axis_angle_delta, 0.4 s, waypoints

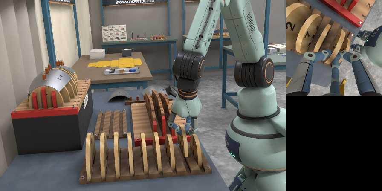R 292 194 117, -1 -33 -94, -100 2 0, 5, tips 0 -15 145, 6 6 143, -5 6 143. Base. Camera 489 1104 517, -7 -96 -28, -100 9 -5

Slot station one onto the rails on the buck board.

position: 0.5 -5.1 10.9; rotation: -0.01 -0.01 -1.00 9.0; gripper: 2.7; thumb: 0.0 2.9 -2.0; index: -2.8 -1.9 -2.7; middle: 2.6 -2.0 -2.7
